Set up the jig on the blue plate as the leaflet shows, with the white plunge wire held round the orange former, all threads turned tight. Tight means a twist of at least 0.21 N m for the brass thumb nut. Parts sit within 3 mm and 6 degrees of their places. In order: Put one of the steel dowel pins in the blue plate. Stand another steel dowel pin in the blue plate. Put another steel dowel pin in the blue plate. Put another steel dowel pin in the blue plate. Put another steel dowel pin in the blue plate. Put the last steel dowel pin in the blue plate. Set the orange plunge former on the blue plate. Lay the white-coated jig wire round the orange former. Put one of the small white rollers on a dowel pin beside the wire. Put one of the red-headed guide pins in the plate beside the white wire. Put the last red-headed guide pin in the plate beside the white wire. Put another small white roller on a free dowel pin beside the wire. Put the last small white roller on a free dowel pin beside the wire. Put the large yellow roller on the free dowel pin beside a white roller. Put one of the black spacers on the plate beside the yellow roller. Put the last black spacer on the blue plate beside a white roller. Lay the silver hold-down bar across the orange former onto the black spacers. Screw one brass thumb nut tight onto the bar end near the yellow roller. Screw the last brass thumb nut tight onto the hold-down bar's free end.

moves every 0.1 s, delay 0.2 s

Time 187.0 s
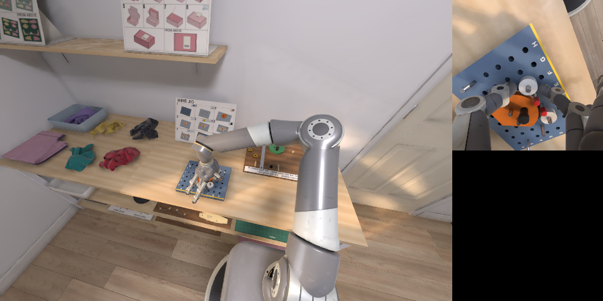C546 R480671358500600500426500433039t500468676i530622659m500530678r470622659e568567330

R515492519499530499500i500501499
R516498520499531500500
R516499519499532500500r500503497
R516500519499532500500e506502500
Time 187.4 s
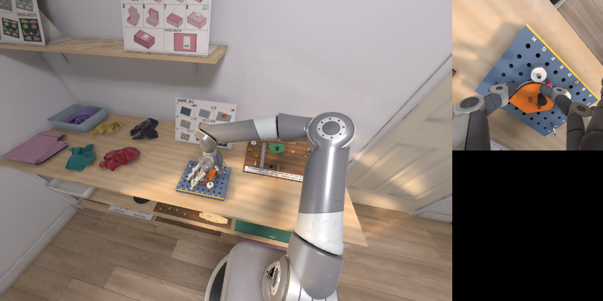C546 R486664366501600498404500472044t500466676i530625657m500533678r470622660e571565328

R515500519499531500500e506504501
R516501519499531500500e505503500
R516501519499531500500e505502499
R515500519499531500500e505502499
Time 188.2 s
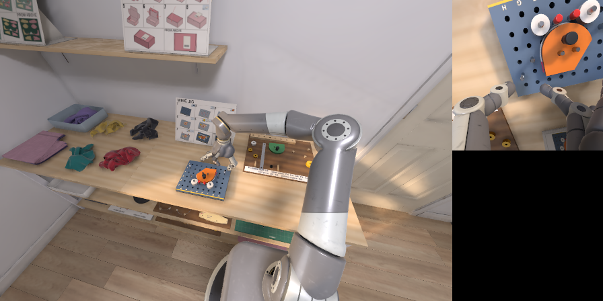C546 R499665382498600496420501560044t500466676i530625657m500533678r470622659e576567327

R516500519500531501500
R515500518500531501500e505503500
R515500518500531501500e506504500
R516501519500531501500e504502500
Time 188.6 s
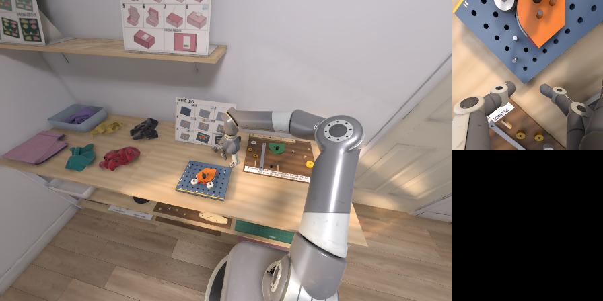C546 R507665392494600497462500592044t500466676i530625657m500533678r470622659e578567327

R516500519500531501500e503501500
R515500519500531501500e503501500
R515500518501531501500e502501500
R515500518501531501500
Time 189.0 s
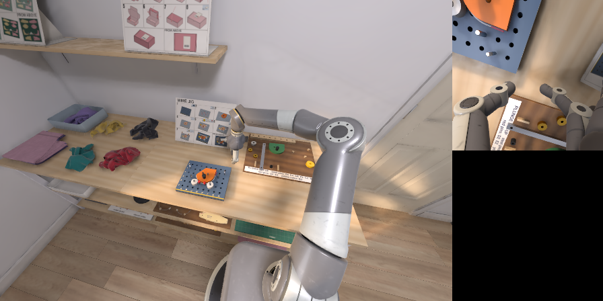C546 R513665399492600500504501600044t500466676i530625657m500533678r470622659e580568327

R516500518501531501500
R516500519501531501500
R515500518501531500500e498501502
R515500519501531500500
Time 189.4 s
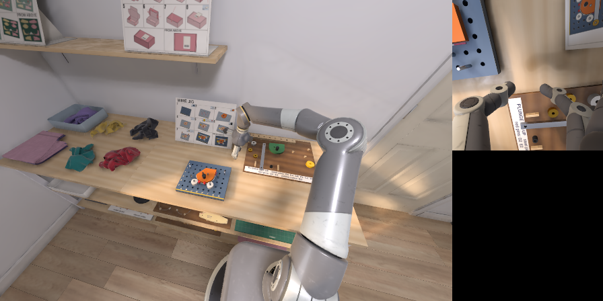C546 R521665409492600505555501583044t500466676i530625657m500533678r470622659e579568327

R515501519501531501500
R515500519501531501500
R515500518501531500500e495502503
R515500518502531500500e494502504
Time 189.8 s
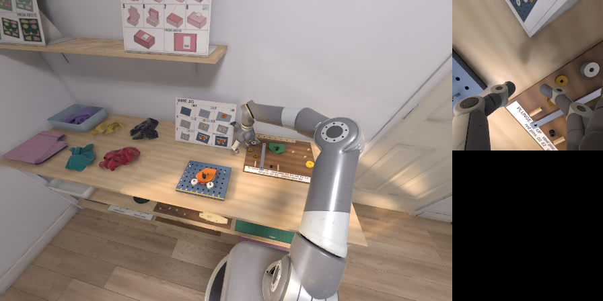C546 R528665417494599509588501548044t500466676i530625657m500533678r470622659e578569328

R515500519502531500500e492503505
R515500519501531500500e490504506
R514500518501531499500e489506508
R515500519501531499500
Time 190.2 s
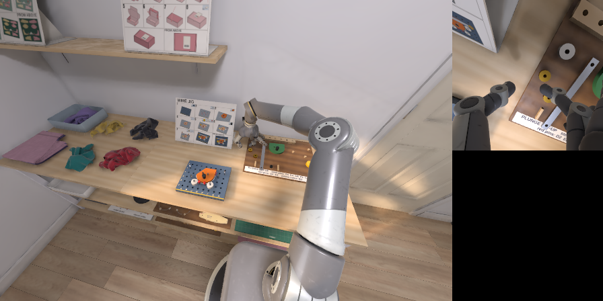C546 R533665425498599512600501508044t500466676i530625657m500533678r470622659e574570331

R515501519502531499500
R515501519502531499500
R515500519501531499500
R515501519501531499500
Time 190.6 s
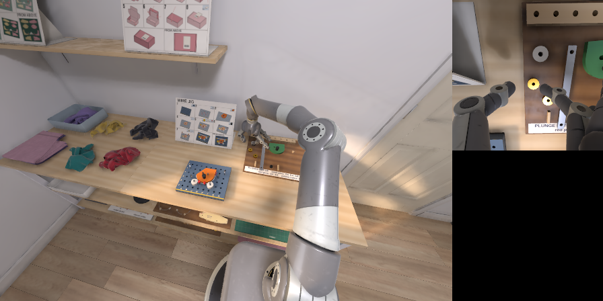C546 R541666434506599512589500454044t500466676i530625657m500533678r470622659e568574335

R515505520501531499500
R514510518501530499500
R510519514501522499500e488528513
R506524508501512499500e496524510
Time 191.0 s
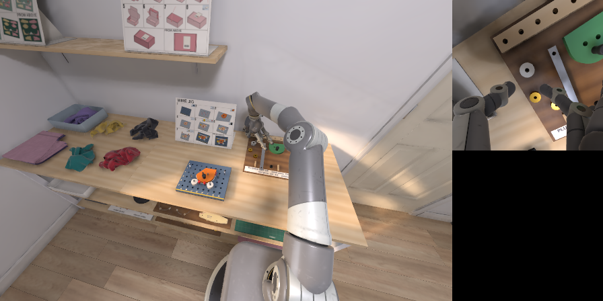C546 R547667441511599509562500422044t500466676i530625657m500533678r470622659e560584341

R503516503501505499500
hold
R500499500
hold
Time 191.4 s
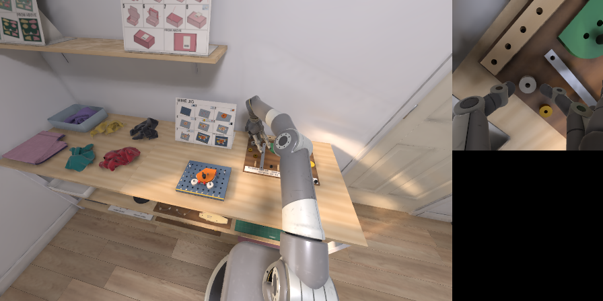C546 R549675444514599507548500412044t500466676i530625657m500533678r470622659e558591343

hold
R500503499
R500507499
R500511499
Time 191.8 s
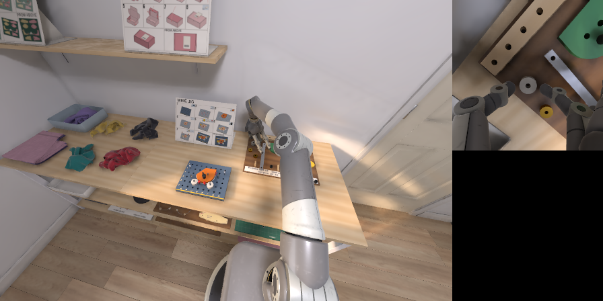C546 R550675444514599508548500412044t500466676i530625657m500533678r470622659e559591343

R500510500
R500507500
R500505500t500504500m500496500r500502498
Rm500495500
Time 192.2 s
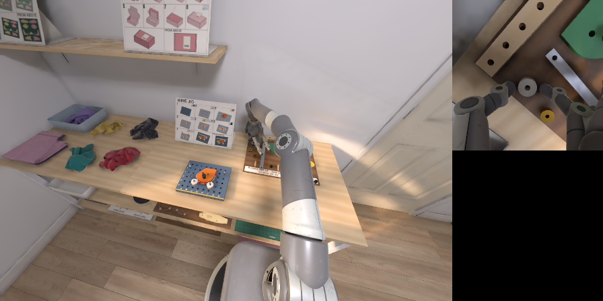C546 R550679444514599508548500412044t500466676i530625657m500533678r470622659e559592344

Rt500504500
Rt500504500m500495500
Rt500504500m500495500
Rt500504500m500495500
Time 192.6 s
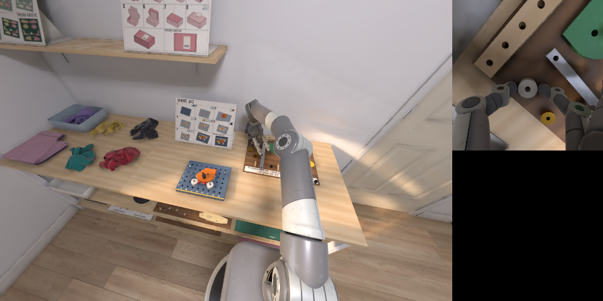C546 R550679444514599508548500412035t500470676i530625657m500527678r470621660e559592344

Rt500501500m500498500
Rt500504499i500496504m500492498r500501499
Rt500508497i500493506m500487495r500497502
Rt500509497i500493506m500486495r500493505
Rt500510497i500492506m500486495r500493505
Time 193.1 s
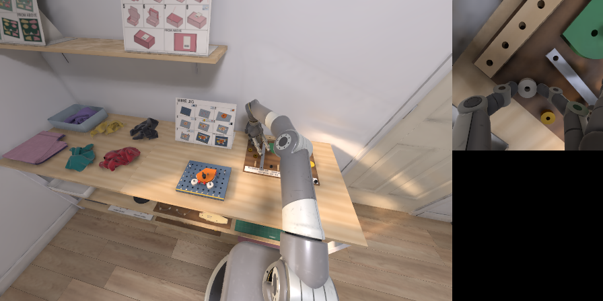C546 R550679444514599508548500412031t500471676i530622660m500525678r470619662e559592344

Ri500492506m500487496r500496503
Ri500492506r500499501
Ri500492505
R500499499499499500500i500492505r500501499
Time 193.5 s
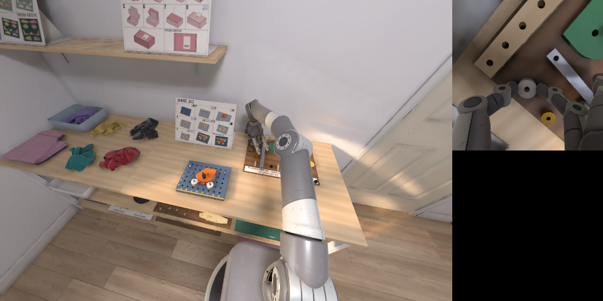C546 R550679444514599508548501412030t500471675i530611668m500525677r470608670e559592344

R497488495499495500500i500492505
R492478489500490500500i500492505
R485477480500483500500i500494503r500497502
R479486473500476500500i500497501r500495503
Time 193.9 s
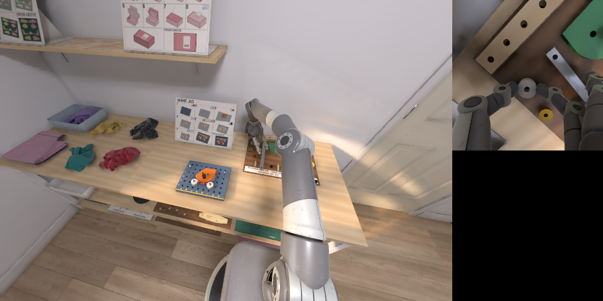C546 R547673441513599509558500418030t500471675i530601674m500525677r470608670e561587342

R476492470500472500500e518468481
R476494469499470500500i500497501r500498501e518475482
R476495469499470500500i500496502r500498501e515478483
R475495469499471500500e513480484
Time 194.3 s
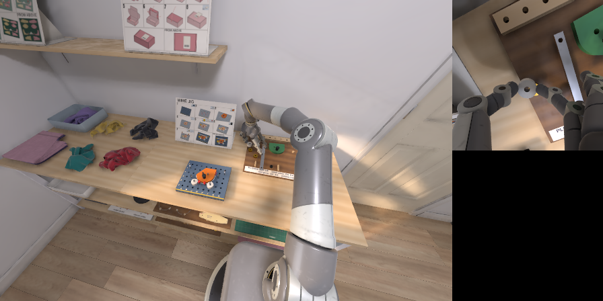C546 R538670429509599514584500446030t500471675i530598675m500525677r470603673e568572333

R475495469499471501500
R476495469499471501500i500499500r500498501
R476495469499471501500
R476495469499471500500
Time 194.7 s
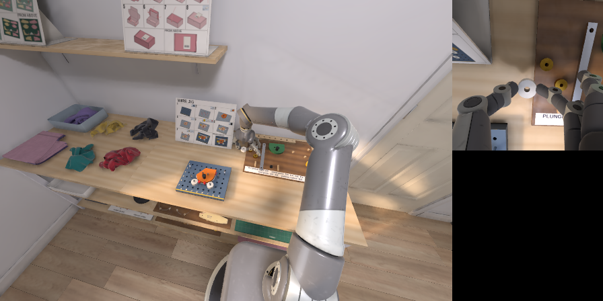C546 R527668416502599516599500488030t500471675i530595676m500525677r470602673e573564326

R476496470499471500500e510493490
R476495470499471501500r500498501e511496491
R476495469499471501500e509496492
R476495469500471500500e507497494
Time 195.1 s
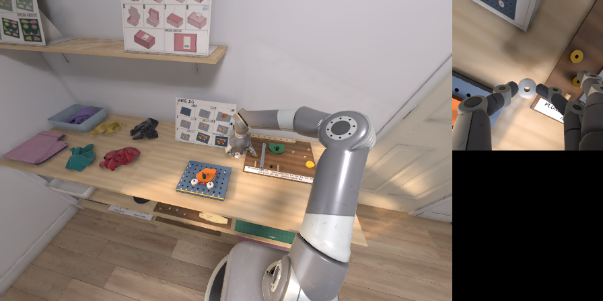C546 R514666400494599515592500538030t500471675i530595676m500525677r470600674e577560321

R475496470500471500500
R475496470499471501500
R476495470499471500500
R476495470499470500500
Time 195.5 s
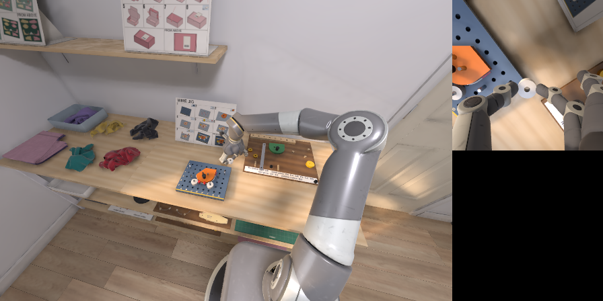C546 R503664387488599511566499575030t500471675i530595676m500525677r470599675e579558319

R475497470499470500500e502504503
R476501471499472500500e501507506
R482510478499479501500
R488518485499486501500
